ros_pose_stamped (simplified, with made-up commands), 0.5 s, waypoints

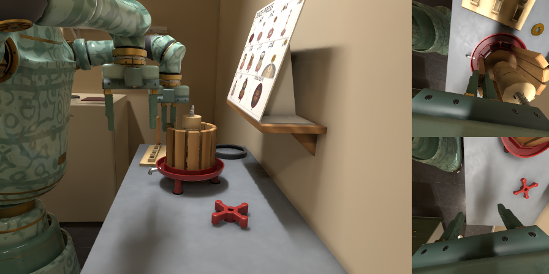R 394 -227 230, 4 -12 -99, 95 30 0, 76. L 465 -8 176, 0 0 -100, 100 3 0, 11. Base. Camera 485 -851 362, 10 96 -24, 99 -10 4
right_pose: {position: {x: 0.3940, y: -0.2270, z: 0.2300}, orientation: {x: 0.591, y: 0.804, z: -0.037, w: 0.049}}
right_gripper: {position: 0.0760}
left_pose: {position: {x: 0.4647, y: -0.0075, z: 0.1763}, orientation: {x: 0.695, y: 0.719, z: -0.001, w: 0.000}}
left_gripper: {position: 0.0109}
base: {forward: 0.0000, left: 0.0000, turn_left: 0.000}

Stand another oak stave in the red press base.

right_pose: {position: {x: 0.3940, y: -0.2268, z: 0.2301}, orientation: {x: 0.591, y: 0.804, z: -0.037, w: 0.049}}
left_pose: {position: {x: 0.4644, y: -0.0072, z: 0.1706}, orientation: {x: 0.696, y: 0.718, z: -0.001, w: 0.000}}
left_gripper: {position: 0.0000}
base: {forward: 0.0001, left: 0.0001, turn_left: 0.000}
